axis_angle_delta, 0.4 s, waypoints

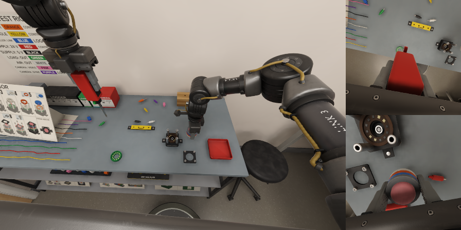R 518 -67 923, 0 0 -100, 100 5 0, 56. L 460 311 1246, -1 0 -100, 4 -100 0, 42. Base. Camera 128 6 1518, 64 5 -76, 7 -100 0

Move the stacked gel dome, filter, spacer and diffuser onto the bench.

right position: 0.0 0.0 -1.5; gripper: 5.0
left position: 0.0 0.0 0.1; gripper: 3.2
base: 0.0 0.0 0.0
